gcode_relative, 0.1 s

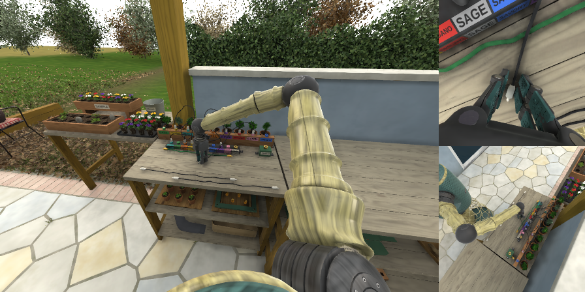R 756 -379 21, 0 0 -100, -100 -9 0, 23. Base. Head -36 35. Camera 122 -53 615, 66 -48 -57, -59 -81 0

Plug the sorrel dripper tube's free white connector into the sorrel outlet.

G91 G1 X-0.4 Y0.1 Z-0.4
